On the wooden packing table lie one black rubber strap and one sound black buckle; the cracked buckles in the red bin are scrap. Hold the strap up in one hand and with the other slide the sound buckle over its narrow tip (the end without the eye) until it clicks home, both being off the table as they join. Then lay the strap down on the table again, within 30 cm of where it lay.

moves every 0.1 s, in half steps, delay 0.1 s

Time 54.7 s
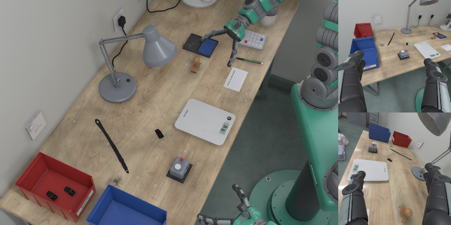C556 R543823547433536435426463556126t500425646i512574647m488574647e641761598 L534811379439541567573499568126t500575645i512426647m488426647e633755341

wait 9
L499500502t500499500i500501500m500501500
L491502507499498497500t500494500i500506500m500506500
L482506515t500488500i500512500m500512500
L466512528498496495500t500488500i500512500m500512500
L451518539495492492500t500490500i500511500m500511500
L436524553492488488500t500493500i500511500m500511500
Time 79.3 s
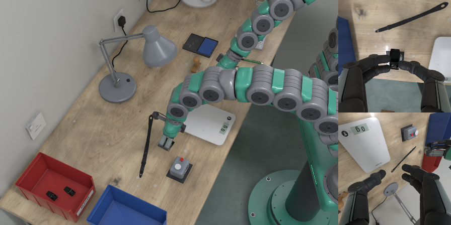C556 R534822498452583472452449429033t500473646i512523647m488523647e616725533 L495839450483599497544510589015t500516629i512484631m488484631e562745442

R465510423549448501500t500502500e449500379 L507468434509456510500
R448516427543444499500e432512402 L508472428509454510500
R435522435539440498500e414522427 L506472427511452511500
R419528442533438497500e397532449 L506474427512452509500
R408532449529438498500 L505476429512454509500
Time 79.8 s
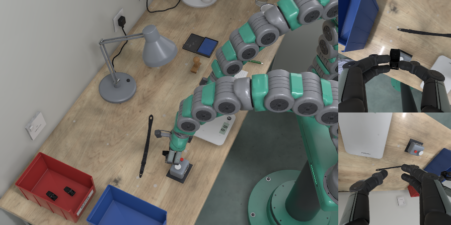C556 R521826479464592487499486401029t500476646i512522647m488522647e600726504 L496831431474597497501503600015t500516629i512484631m488484631e571737430

R402534453524438498500 L505476429512456509500
R401534457522440499500 L504474431512458509500
R404536460520440499500 L505476436512460509500
R408534459518442498500 L505478440512462509500
R416536462516444497500 L505482446512466509500
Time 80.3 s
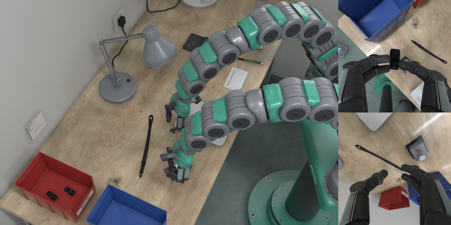C556 R496836466475596491553506415029t500476646i512522647m488522647e569739495 L498824413467594497463490592015t500516629i512484631m488484631e577732419

R423538467514448497500 L504486455511472506500
R430538470512452496500 L503488463509476505500
R441542476511456493500 L502490473505482504500
R454550481512458492500 L501492481504488501500
R465558485511460489500 L500494489504494501500
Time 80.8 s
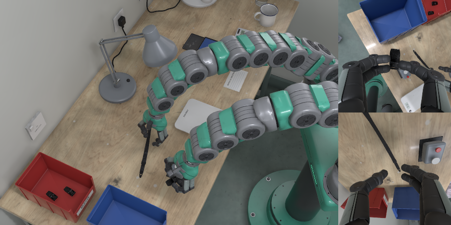C556 R477846458485599493586510449029t500476646i512522647m488522647e547758485 L498821403463593496443481580015t500516629i512484631m488484631e581730412

R476562489510464485500 L500498494502496501500
R485564494508468484500e445590486
R491558497507474486500e455582496
R496546499504480489500e467568498
R499528497501486492500
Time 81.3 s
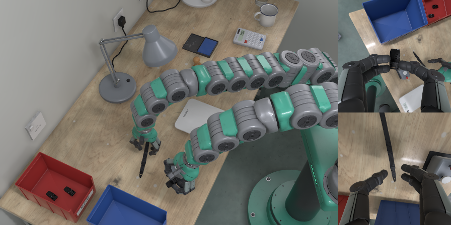C556 R472861455500600499598500478029t500476646i512522647m488522647e532782479 L498820401463593496441480578015t500516629i512484631m488484631e582730411

R498518499502492494500
hold
R500504500500500500500
hold
hold
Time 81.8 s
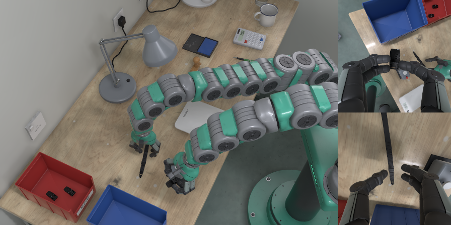C556 R472865456503600500598497483029t500476646i512522647m488522647e529790478 L498820402463593496441480579015t500516629i512484631m488484631e582730411

hold
R496508499
R493518497
R488532498
R486538497500498500500
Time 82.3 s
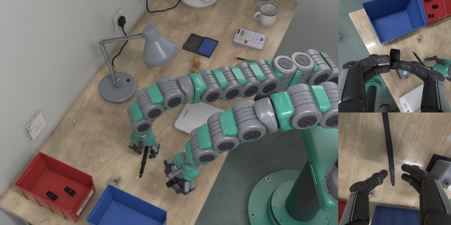C556 R471868455503600500598497483029t500476646i512522647m488522647e528792478 L498820402463593496441480579015t500516629i512484631m488484631e582730411

R490538498
R496534499
R498524499
R498514499
hold
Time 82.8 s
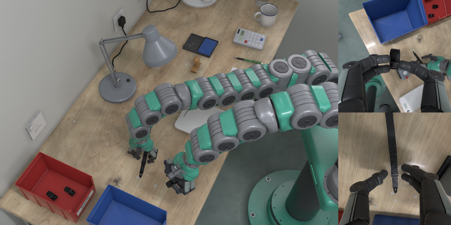C556 R470876455503600500599497484029t500476646i512522647m488522647e526801477 L498820402463593496441480579015t500516629i512484631m488484631e582730411

hold
R500500500
hold
hold
R500504500
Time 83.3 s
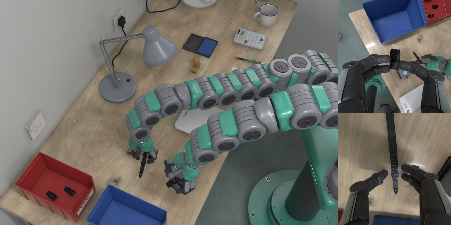C556 R469877455503600500599497484029t500476646i512522647m488522647e526801477 L498820402463593496441480579015t500516629i512484631m488484631e582730411

R500506500
R500506500
R500506500
R500508500
R500500500t500499500
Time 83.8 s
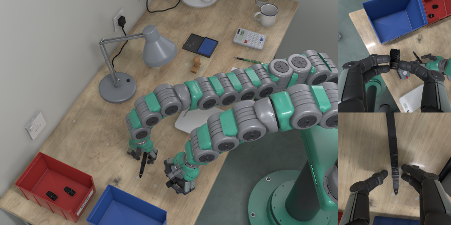C556 R469877455503600500599497484028t500477645i512522647m488522647e526802477 L498820402463593496441480579015t500516629i512484631m488484631e582730411

hold
hold
hold
hold
hold
R502500501i500498500m500498500 Li500506497
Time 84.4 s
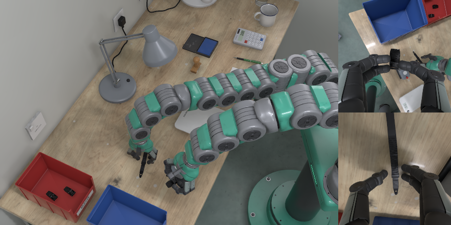C556 R469877455503600500599497484029t500476645i512522647m488522647e526802477 L498820402463593496441480579015t500516629i512484631m488484631e582730411

R503498503t500501500
Rt500505499i500496499m500496499
R502502501t500508498i500494498m500494498
Rt500503500i500497500m500497500
Rt500499500i500499500m500499500
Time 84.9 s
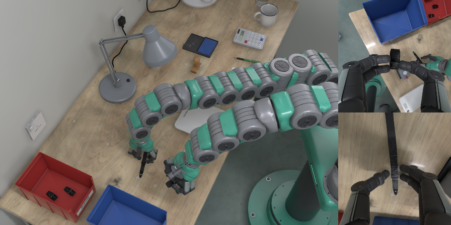C556 R470877455503600500599497484019t500482644i512518646m488518646e526800478 L498820402463593496441480579015t500516629i512484631m488484631e582730411

Rt500502500i500498500m500498500
Rt500499501i500501500m500501500
Rt500502500i500498500m500498500
Rt500500501i500499501m500499501
Rt500503501i500496501m500496501
Rt500503500i500496500m500496500
Rt500505500i500495500m500495500
Rt500505500i500494500m500494500
Rt500504500i500495500m500495500
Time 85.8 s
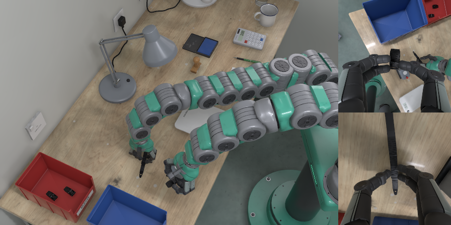C556 R470877455503600500599497484011t500485645i512513647m488513647e526801478 L498820402463593496441480579015t500516629i512484631m488484631e582730411

Rt500505500i500495500m500494500
Rt500505500i500494499m500494499
Rt500505500m500494499
Ri500498499m500497499
Rt500503498i500496498m500495498
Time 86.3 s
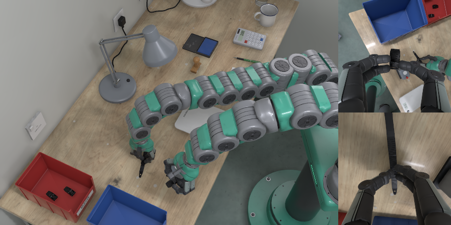C556 R470877455503600500599497484001t500491646i512508647m488509648e526800478 L498820402463593496441480579015t500516629i512484631m488484631e582730411

Rt500506497i500493497m500493497
Rt500508495i500492496m500491496
hold
hold
Rt500509496
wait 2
R500500500
R500498500
R500492500
R500486500
